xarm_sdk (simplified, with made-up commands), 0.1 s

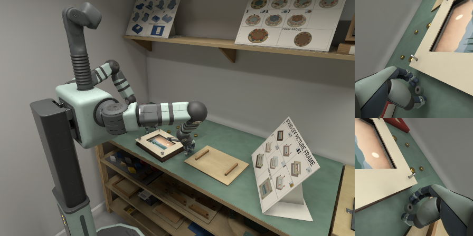R 506 -169 875, 0 1 -100, 94 34 0, 31, tips 13 18 104, 20 61 105, 5 62 105, -8 34 56. L 502 172 875, 0 1 -100, -95 33 0, 33, tips 12 -17 104, 20 -62 105, 6 -62 105, -8 -34 55. Base. Camera -276 -909 1617, 62 65 -43, 72 -69 -1
right.set_servo_cartesian([506.5, -169.2, 874.9, 179.7, -0.3, 109.7])
right.set_gripper_position(331)
right.move_thumb(12.5, 17.5, 104.1)
right.move_index(19.7, 61.3, 105.0)
right.move_middle(5.5, 61.7, 105.3)
right.move_ring(-8.3, 33.9, 55.6)
left.set_servo_cartesian([502.4, 171.9, 875.0, 179.9, 0.7, -109.1])
left.set_gripper_position(343)
left.move_thumb(12.1, -16.5, 104.3)
left.move_index(20.3, -61.6, 104.9)
left.move_middle(5.7, -61.8, 105.1)
left.move_ring(-8.2, -33.8, 55.4)
base.move(0.0, 0.0, 0.0)

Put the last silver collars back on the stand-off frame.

right.set_servo_cartesian([506.3, -169.5, 870.2, 179.6, -0.3, 109.7])
right.set_gripper_position(334)
right.move_thumb(12.6, 17.2, 104.2)
right.move_index(19.7, 61.4, 105.0)
right.move_middle(5.4, 61.9, 105.4)
right.move_ring(-8.3, 33.3, 55.8)
left.set_servo_cartesian([501.2, 171.7, 870.5, 180.1, 0.7, -109.2])
left.set_gripper_position(342)
left.move_thumb(12.1, -16.5, 104.2)
left.move_index(20.3, -61.7, 104.9)
left.move_middle(5.5, -62.3, 105.1)
left.move_ring(-8.2, -33.8, 55.0)
